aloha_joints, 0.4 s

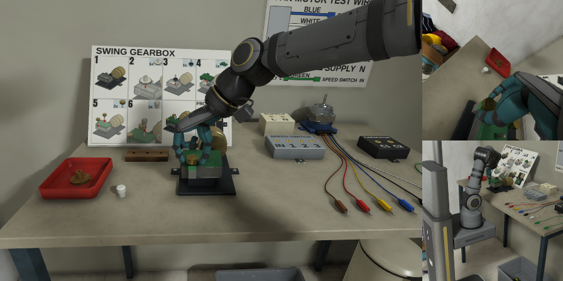R joints 4 14 43 99 18 44 -51, 392 320 938, 0 -2 -100, 22 97 -2, 16, tips 13 19 104, 12 60 106, 5 36 59. Torso joints 428. Base. Camera -33 319 1179, 90 -8 -42, -7 -100 4
[0.067, 0.249, 0.754, 1.720, 0.323, 0.770, -0.899, 0.20, 0.013, 0.019, 0.104, 0.012, 0.060, 0.106, 0.005, 0.036, 0.059, 0.428, 0.000, 0.000, 0.000]

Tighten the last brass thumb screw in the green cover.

[-0.040, 0.745, 0.887, 1.148, 0.094, 1.462, -1.572, 0.20, 0.013, 0.019, 0.104, 0.012, 0.059, 0.106, 0.005, 0.036, 0.062, 0.428, 0.000, 0.000, 0.000]
